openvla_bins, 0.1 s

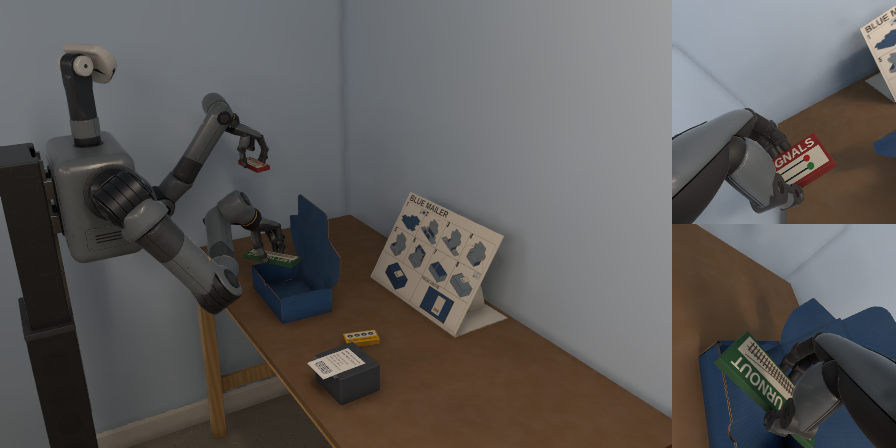R -190 90 1939, 28 92 27, 44 -37 82, 50, tips 17 14 123, 27 81 125, 6 80 125, -14 43 57. L -266 -204 2112, 6 93 37, -76 28 -59, 45, tips 17 -15 124, 26 -77 125, 6 -77 125, -14 -43 56. Base. Camera 1759, -2 -93 -38

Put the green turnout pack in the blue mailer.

128 128 128 128 128 128 93 128 128 128 128 128 128 128 128 128 128 128 128 128 128 128 128 128 128 80 128 128 128 128 128 128 128 128 128 128 128 128 128 128 128
